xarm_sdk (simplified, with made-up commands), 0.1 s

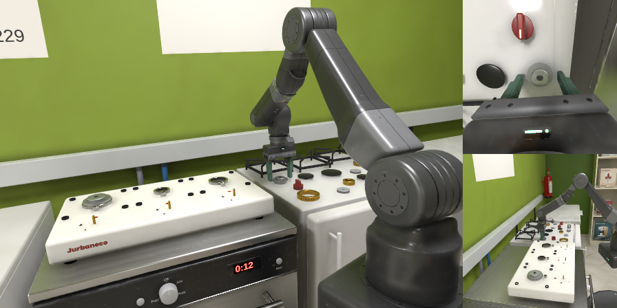R 611 -217 875, 0 0 -100, 26 97 0, 72. Base. Camera -159 528 1215, 80 -56 -23, -58 -81 -7
arm.set_servo_cartesian([611.3, -217.2, 875.1, -179.8, 0.0, 165.1])
arm.set_gripper_position(555)
base.move(0.0, 0.0, 0.0)

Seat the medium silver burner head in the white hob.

arm.set_servo_cartesian([611.1, -217.6, 869.5, -179.8, 0.0, 165.1])
base.move(0.1, 0.0, 0.0)
